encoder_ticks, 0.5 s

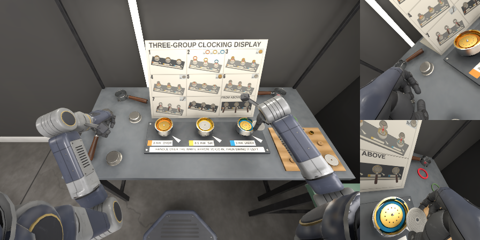R joints 65 46 -78 99 13 -90 64, 502 -357 100, 0 0 -100, 70 -71 0, 30, tips 15 15 125, 14 77 125, 6 44 68, -10 41 60, -22 40 55. L joints 17 16 9 111 19 -95 -29, 457 292 121, 1 0 -100, -98 19 -1, 4, tips 18 -33 106, 18 -61 108, 7 -43 74, -10 -40 66, -21 -39 60. Torso joints 665. Base. Head 0 53. Camera 108 0 660, 60 0 -80, 0 -100 0
2787,2575,1163,3175,2194,1026,2777,30,15,15,125,14,77,125,6,44,68,-10,41,60,-22,40,55,2237,2227,2147,3312,2264,967,1712,4,18,-33,106,18,-61,108,7,-43,74,-10,-40,66,-21,-39,60,665,0,0,2048,2048,2651

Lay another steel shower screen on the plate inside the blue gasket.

2698,2585,1173,3116,2198,1063,2781,15,14,21,124,16,71,125,6,44,68,-10,41,60,-21,40,55,2237,2227,2148,3313,2264,965,1713,5,18,-33,106,19,-61,108,7,-44,73,-10,-40,66,-21,-39,60,665,0,0,2048,2048,2651
